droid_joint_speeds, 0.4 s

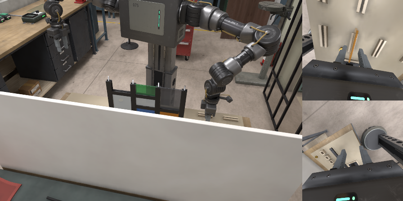R joints 130 57 -124 128 -78 17 67, 410 -380 1186, 1 0 -100, -100 1 -1, 41. L joints 89 72 -122 118 -60 -15 57, 348 461 946, 0 0 -100, 97 25 0, 36. Torso joints 884. Base. Camera 1230 564 1722, -71 -34 -62, -44 90 1

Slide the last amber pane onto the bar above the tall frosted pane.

[0.00, 0.00, 0.00, 0.00, 0.00, 0.00, 0.00, 0.63, -0.09, -0.03, -0.01, -0.06, 0.09, -0.03, -0.04, 0.68, 0.000, 0.000, 0.000, 0.000]
